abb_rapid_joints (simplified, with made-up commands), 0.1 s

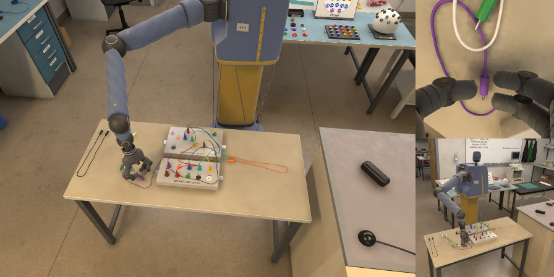R joints 79 60 -97 76 -67 2 -29, 816 -595 27, 9 9 -99, -71 70 0, 17, tips 0 -20 158, 15 19 160, -15 19 160. Torso joints 728. Base. Camera 1591 -227 1249, -64 -1 -77, -1 100 0
MoveAbsJ [79.4,59.8,-96.5,76.1,-67.0,1.6,-28.9], v10, fine, tool0;
g_MoveTo 16.9;
Set_thumb [0.0,-20.4,158.4];
Set_index [15.2,18.8,159.9];
Set_middle [-15.2,19.2,160.0];
Set_torso [727.9];
Set_base [0.0,0.0,0.0];

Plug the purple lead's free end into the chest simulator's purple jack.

MoveAbsJ [78.2,59.2,-96.7,75.2,-65.9,1.6,-29.7], v150, fine, tool0;
g_MoveTo 16.7;
Set_thumb [0.0,-20.3,158.4];
Set_index [15.2,19.4,160.2];
Set_middle [-15.2,19.0,159.8];
